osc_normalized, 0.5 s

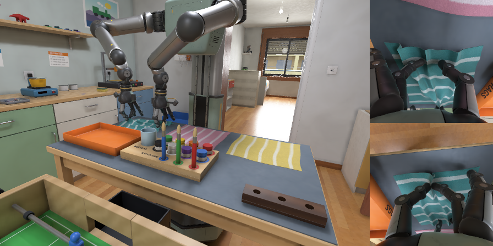R 386 -188 35, -1 0 -100, -99 -16 1, 0, tips 0 -9 143, 23 77 145, 0 7 145, -23 89 140. L 315 -15 19, 4 1 -100, 99 17 4, 27, tips 0 23 145, 23 -100 132, 0 -22 147, -23 -102 130. Base. Camera 1027 662 318, -77 -56 -29, -59 80 2

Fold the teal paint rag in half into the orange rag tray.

[0.000, 0.000, 0.000, 0.000, 0.000, 0.000, 1.00, 0.000, 0.000, 0.000, 0.000, 0.000, 0.000, 0.000, 0.000, 0.000, 0.000, 0.000, 0.000, 0.054, 0.008, 0.000, 0.000, 0.000, 0.000, 0.73, 0.000, 0.000, 0.000, 0.000, 0.000, 0.000, 0.000, 0.005, 0.006, 0.000, 0.000, 0.000, 0.000, 0.000, 0.000]
